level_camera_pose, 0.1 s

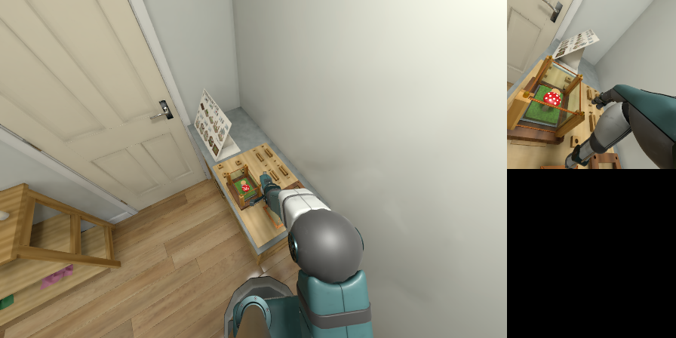R 49 749 391, -3 99 15, -9 -15 98, 96, tips 15 -12 123, 21 106 124, 4 106 125. Base. Head 85 56. Camera 1756, 0 83 56, 100 0 0
R512687348497599515491485598096t500500500i500500500m500500500 B500500500 E500500

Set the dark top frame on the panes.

Ri501501500 B442503430
